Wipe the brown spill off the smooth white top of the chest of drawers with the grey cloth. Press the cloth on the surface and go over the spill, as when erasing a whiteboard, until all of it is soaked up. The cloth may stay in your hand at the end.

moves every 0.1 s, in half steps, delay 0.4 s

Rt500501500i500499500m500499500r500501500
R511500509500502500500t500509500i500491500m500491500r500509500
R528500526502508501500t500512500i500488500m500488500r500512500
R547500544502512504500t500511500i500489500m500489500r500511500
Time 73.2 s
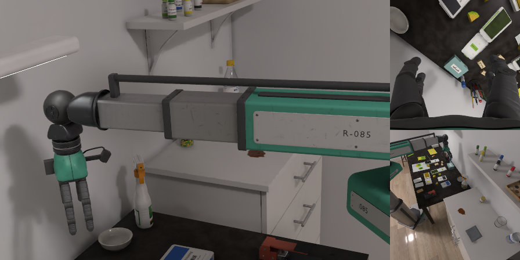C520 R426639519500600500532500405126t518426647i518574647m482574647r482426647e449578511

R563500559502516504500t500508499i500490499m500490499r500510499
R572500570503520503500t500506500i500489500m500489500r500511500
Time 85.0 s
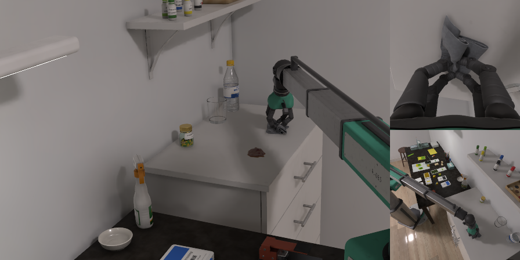C520 R569671731496594535401500490001t518493644i518510644m482507648r482494648e574613685

R452500414500494500500
R453500415500492500500
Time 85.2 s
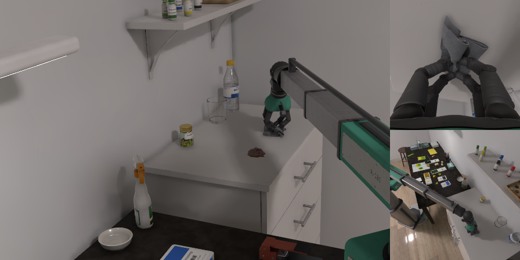C520 R564671723496594535401500487001t518493644i518510644m482507648r482494648e570613676

R452500417499492502500
R454500418499494502500
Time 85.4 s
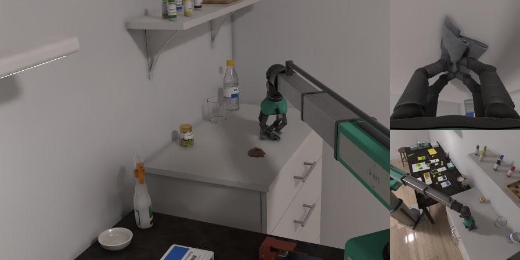C520 R560671716495594535401500485001t518493644i518510644m482507648r482494648e568613672

R462500430500494500500
R472500449500494500500r500545464
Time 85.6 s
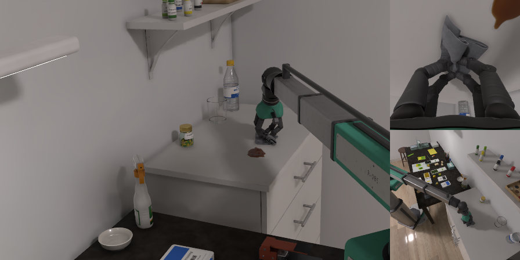C520 R554671704494594535402500482001t518493644i518510644m482507648r482494648e562613658

R484500472
hold
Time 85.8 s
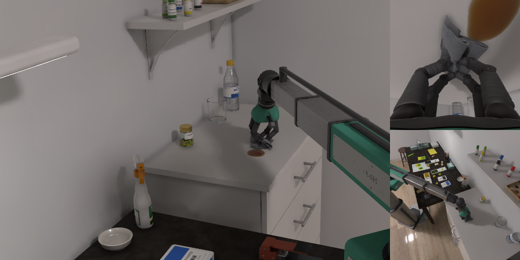C520 R550671697493594535402500480001t518493644i518510644m482507648r482494648e560613653

hold
hold
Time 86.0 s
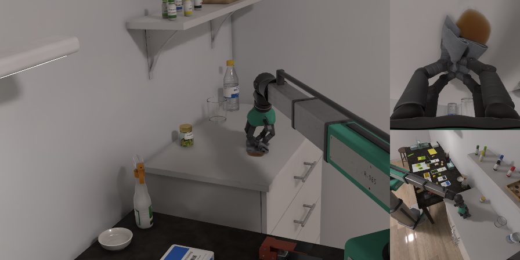C520 R546671690492593535402500478001t518493644i518510644m482507648r482494648e557613645

hold
hold
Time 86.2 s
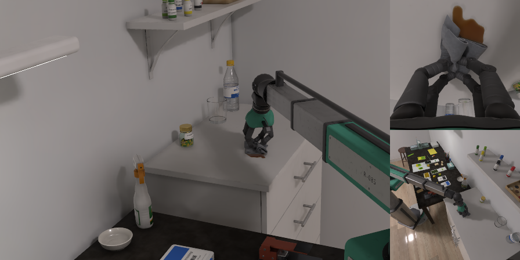C520 R544671687492593535403500477001t518493644i518510644m482507648r482494648e555613642

R515500489498502499500
R529502477
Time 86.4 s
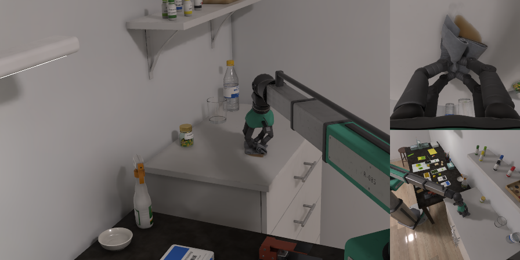C520 R544671687492593534403500477001t518493644i518510644m482507648r482494648e555613642

R542502467498504499500
R546500466500506500500
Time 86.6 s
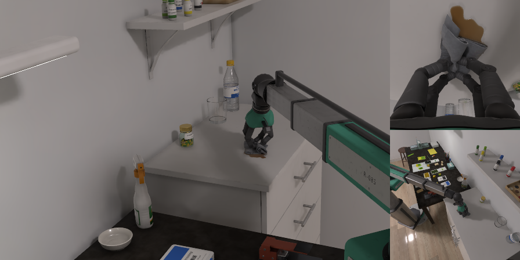C520 R544671687492594534403500477001t518493644i518510644m482507648r482494648e555613642

R544500466
R533500473500502500500
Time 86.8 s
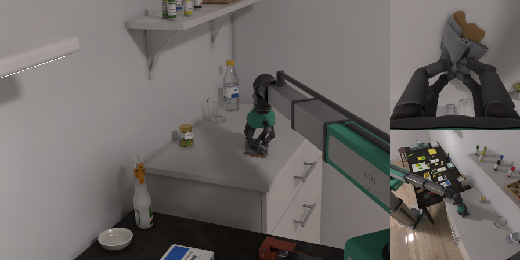C520 R547671686492594534402500478001t518493644i518510644m482507648r482494648e556613641

R495500491498500499500
R455500507498496499500
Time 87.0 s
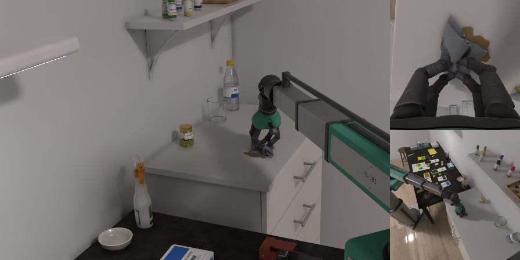C520 R551671682493594534402500479001t518493644i518510644m482507648r482494648e559613638

R428502518500492500500
R420500522500490500500
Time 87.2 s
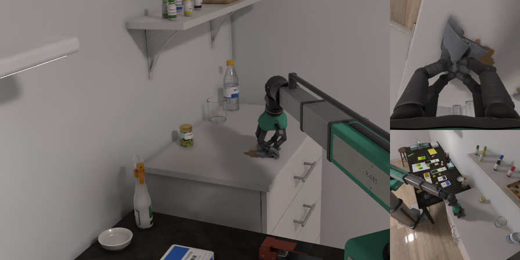C520 R556671678493594534402500481001t518493644i518510644m482507648r482494648e565613632

R424500520500492500500
R440500513502494501500
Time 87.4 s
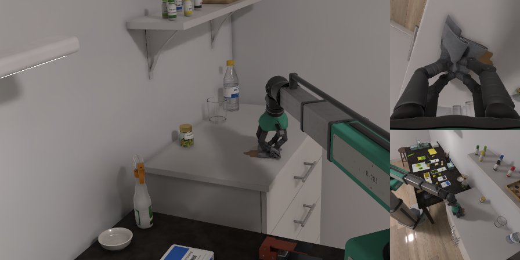C520 R554671678493594534402500480001t518493644i518510644m482507648r482494648e564613632

R485500493
R531500471499502502500
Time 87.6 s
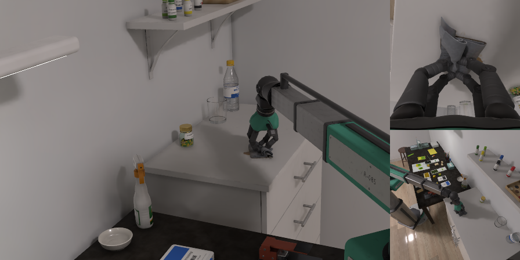C520 R546671680492594533403500477001t518493644i518510644m482507648r482494648e558613634

R563500458499506502500
R575500453500508500500
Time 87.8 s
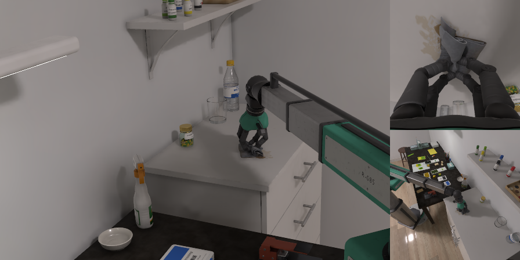C520 R538671682492594533403501474001t518493644i518510644m482507648r482494648e551613637

R570500456500508500500
R552500465500506500500
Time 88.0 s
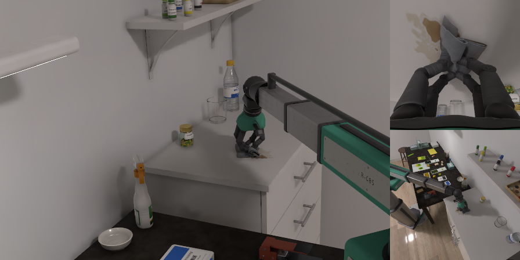C520 R539671679491594533403500474001t518493644i518510644m482507648r482494648e551613635

R504502485500500500500
R458502504500494500500
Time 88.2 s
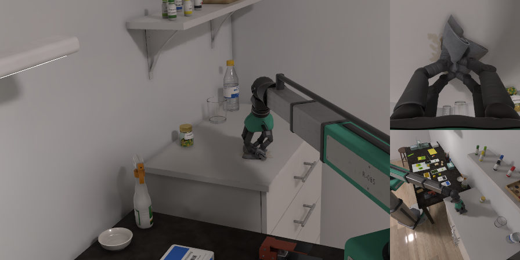C520 R545671676491594533403500476001t518493644i518510644m482507648r482494648e554613632

R428502518500492500500
R416500524500490500500
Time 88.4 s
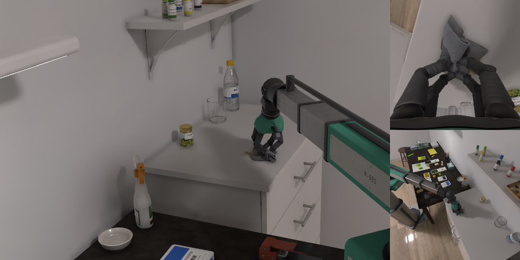C520 R552671671492594533402500479001t518493644i518510644m482507648r482494648e561613627

R420500522500490500500
R436500515500492500500
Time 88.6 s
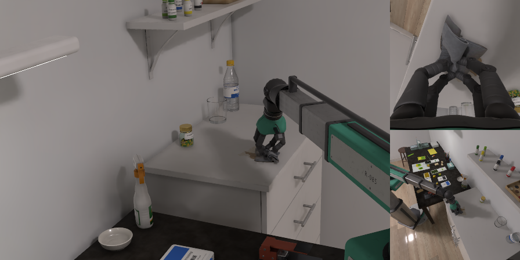C520 R549671670492594533403500477001t518493644i518510644m482507648r482494648e560613625

R482500493500498500500
R527500473500504500500
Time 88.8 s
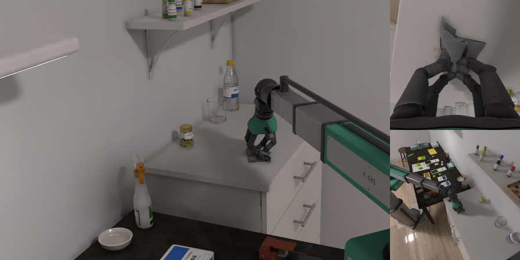C520 R542671672491594533403500475001t518493644i518510644m482507648r482494648e556613627

R560500459500506500500
R574500455500508500500m500456465r500541467
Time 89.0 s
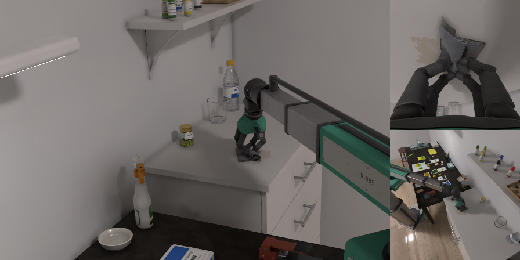C520 R535671674490594533404500471001t518493644i518510644m482507648r482494648e549613629

R570500456500508500500r500542466
R553500464
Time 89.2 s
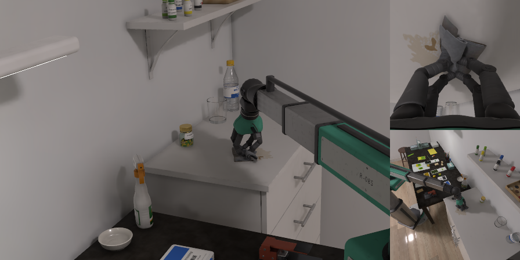C520 R534671673490594533404500471001t518493644i518510644m482506647r482496647e546613629

R507500482500500500500
R462500502500496500500
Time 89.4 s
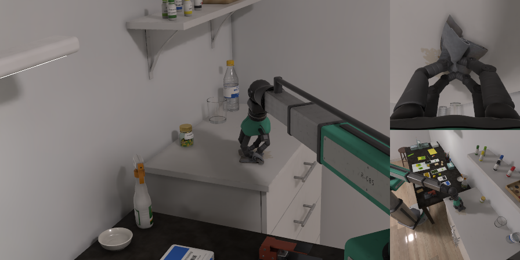C520 R543671667491594533403500475001t518493644i518510644m482505647r482497646e555613622

R431500518500492500500
R421500523500490500500
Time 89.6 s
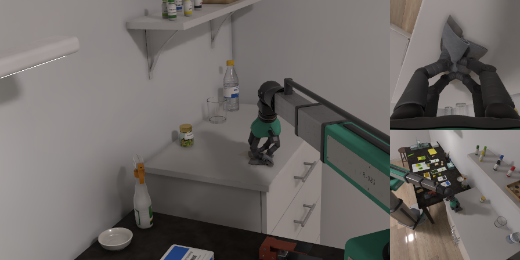C520 R548671663492594533403500476001t518493644i518510644m482506647r482497646e558613620

R425500519500490500500
R433500512500492500500
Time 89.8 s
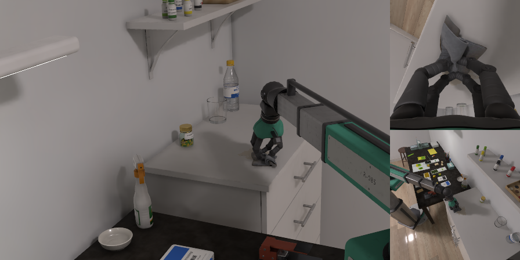C520 R547671662492594533403500476001t518493644i518510644m482506647r482497646e559613617

R436500496500492500500
R434500482499492502500
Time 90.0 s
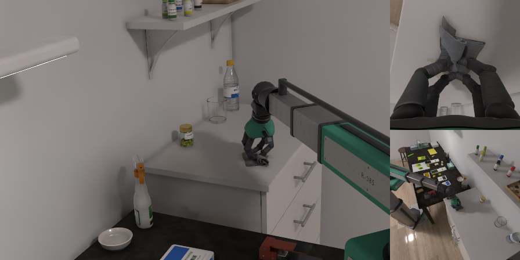C520 R539671664491594533404500472001t518493644i518510644m482506647r482497646e554613619

R438500478500492503500
R443500484502492501500
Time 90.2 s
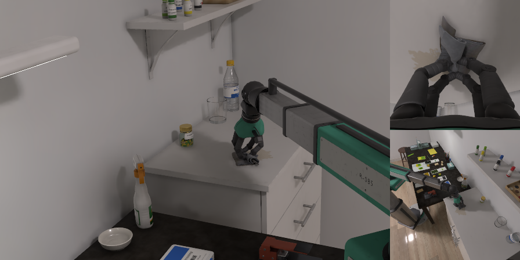C520 R532671666490594533405500469001t518493644i518510644m482506647r482497646e547613622

R464500491
hold
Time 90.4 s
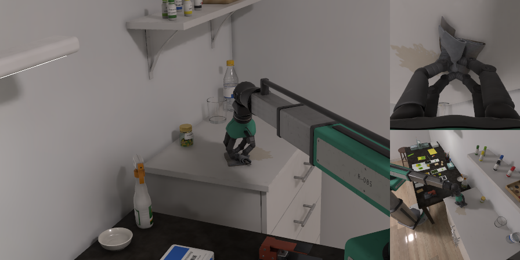C520 R525671665489594532406501466001t518493644i518510644m482506647r482497646e541613622

hold
hold
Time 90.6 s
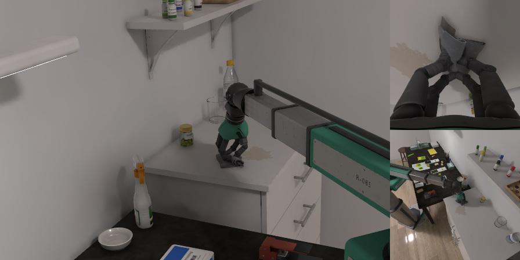C520 R518671663488594532407500464001t518493644i518510644m482506647r482497646e536613620

R500496500
R500486500e502484501
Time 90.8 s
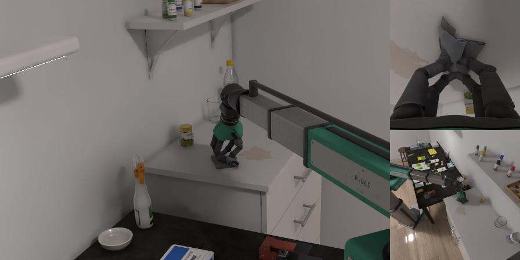C520 R515671662487594532407500463001t518493644i518510644m482506647r482497646e533613619

R500470500e502470501
R500454500e501460498
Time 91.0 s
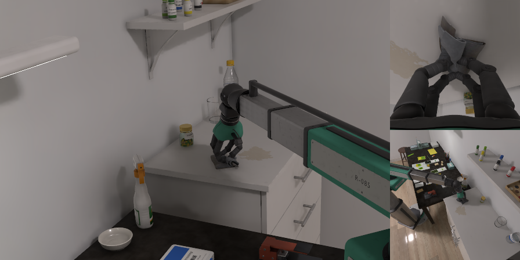C520 R515671662487594532407500462001t518493644i518510644m482506647r482497646e532613619

R500444500e502456494
R500442500e502456494
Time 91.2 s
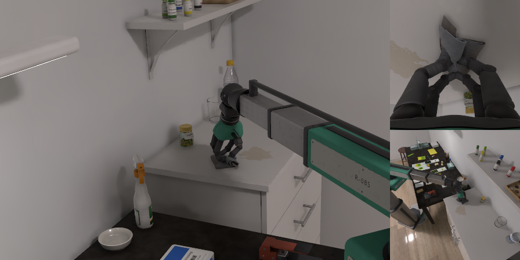C520 R515670662487594532407500462001t518493644i518510644m482506647r482497646e533613619

R500446500e501456498
R500448500e502458501
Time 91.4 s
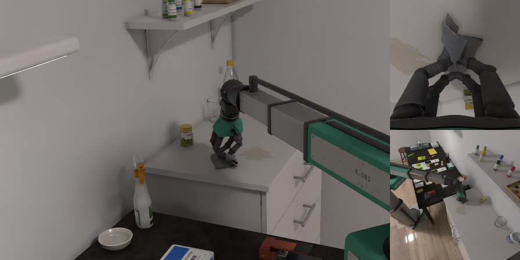C520 R515666662487594532407500462001t518493644i518510644m482506647r482497646e533610619

R500446500e500456500
R500448500e500458500
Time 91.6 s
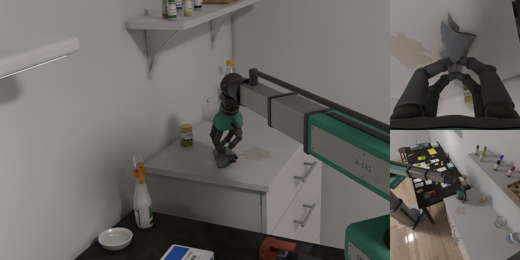C520 R515661662487593533407500463001t518493644i518510644m482506647r482497646e533605619

R500456500e498458506
R500470500e498466509
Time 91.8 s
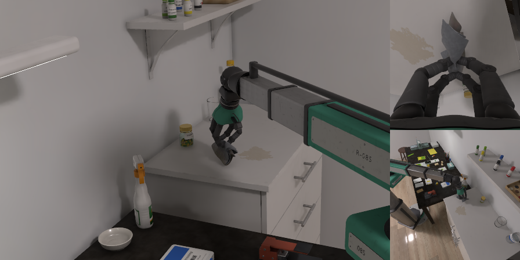C520 R515656662487593534407500463001t518493644i518510644m482506647r482497646e533600618

hold
hold
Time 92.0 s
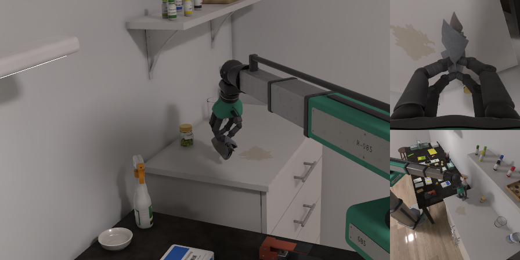C520 R515650662487593534407500463001t518493644i518510644m482506647r482497646e533592618

hold
hold
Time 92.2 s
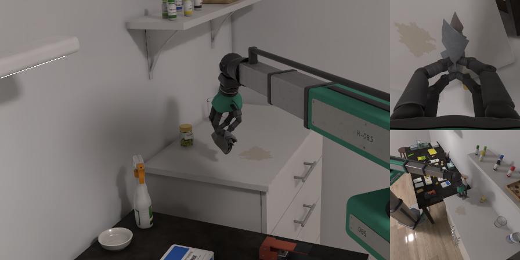C520 R515646662487594533407500463001t518493644i518510644m482506647r482497646e533590619

hold
hold
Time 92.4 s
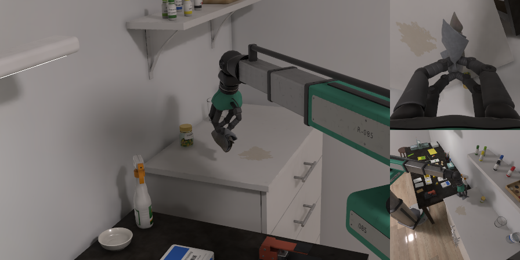C520 R515646662487594532407500462001t518493644i518510644m482506647r482497646e533588619

hold
hold
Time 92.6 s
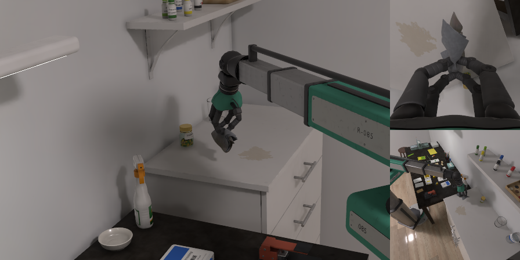C520 R515646662487594532407500462001t518493644i518510644m482506647r482497646e533588619

hold
hold
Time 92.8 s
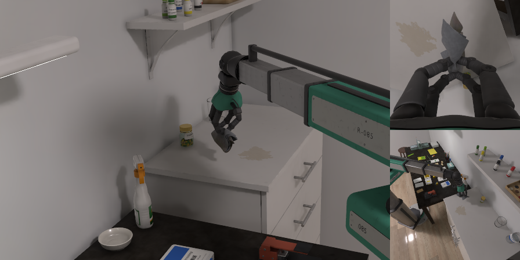C520 R515646662487594532407500463001t518493644i518510644m482506647r482497646e533588619

hold
hold
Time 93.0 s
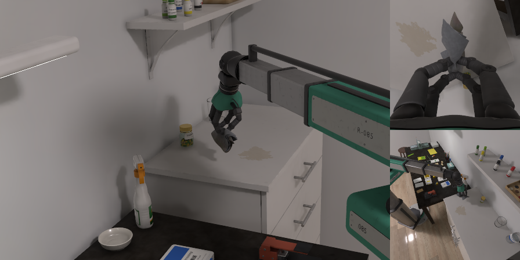C520 R515646662487594532407500463001t518493644i518510644m482506647r482497646e533588619

hold
hold
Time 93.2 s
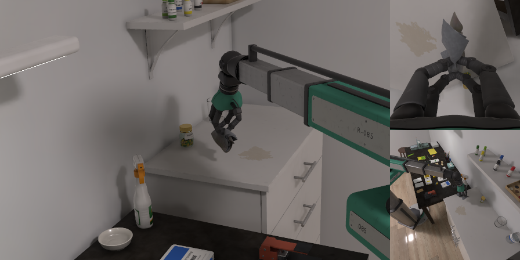C520 R515646662487594532407500463001t518493644i518510644m482506647r482497646e533588619

hold
hold
